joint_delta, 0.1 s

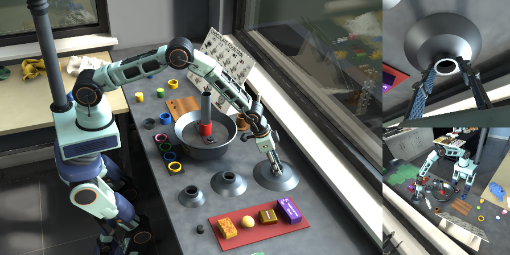R joints 21 61 -7 74 15 21 -11, 679 -308 811, 37 -18 -91, 42 91 -1, 52. Torso joints 371. Base. Camera -76 -1336 1971, 28 74 -62, 94 -35 0

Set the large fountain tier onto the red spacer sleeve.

R481464481517498534521491 B500500500
